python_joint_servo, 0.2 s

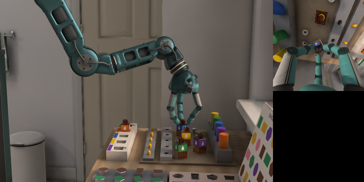R joints -17 19 86 -24 -73 -143, 533 94 70, 0 0 -100, -94 34 0, 30, tips 0 -23 152, 20 12 152, -21 12 152. Torso joints 704. Base. Camera 471 -1232 422, -7 98 -19, 100 7 0
arm.servo_j([-0.297, 0.328, 1.509, -0.417, -1.277, -2.488])
arm.gripper.move(0.030)
arm.move_thumb(0.000, -0.023, 0.152)
arm.move_index(0.020, 0.012, 0.152)
arm.move_middle(-0.021, 0.012, 0.152)
torso.move(0.704)
base.move(0.000, 0.000, 0.000)

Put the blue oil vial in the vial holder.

arm.servo_j([-0.297, 0.328, 1.506, -0.418, -1.271, -2.485])
arm.gripper.move(0.031)
arm.move_middle(-0.020, 0.011, 0.152)
